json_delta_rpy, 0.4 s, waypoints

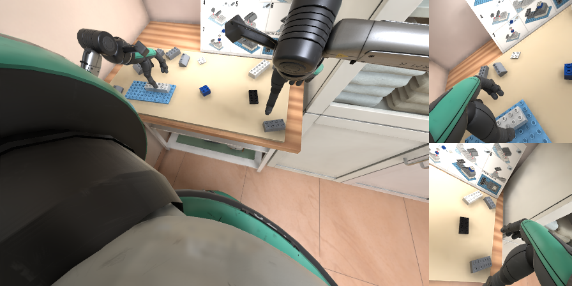R 423 83 159, 0 0 -100, 100 0 0, 96, tips 15 -12 123, 21 106 124, 4 106 125, -13 107 122, -28 104 102. L 373 504 69, 5 -7 -100, -95 -30 -3, 65, tips 15 -7 124, 23 -86 126, 6 -87 126, -10 -41 61, -22 -39 55. Base. Camera 111 40 465, 32 30 -90, 56 -82 -8

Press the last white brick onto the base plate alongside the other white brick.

{"right": {"position": {"x": 0.4, "y": -0.2, "z": -0.6}, "rotation": {"roll": 0.0, "pitch": 0.1, "yaw": 0.0}}, "left": {"position": {"x": 103.1, "y": -104.6, "z": 6.1}, "rotation": {"roll": 1.5, "pitch": 1.0, "yaw": -10.8}, "grip": 1.00, "thumb": {"thumb_x": -0.1, "thumb_y": 18.7, "thumb_z": -0.9}, "index": {"index_x": 0.8, "index_y": -19.9, "index_z": -1.1}, "middle": {"middle_x": 0.1, "middle_y": -18.7, "middle_z": -0.1}, "ring": {"ring_x": 0.0, "ring_y": 1.8, "ring_z": 4.9}, "little": {"little_x": 0.0, "little_y": 0.0, "little_z": 3.6}}, "base": {"forward": 0.0, "left": -0.1, "turn_left": 0.0}}
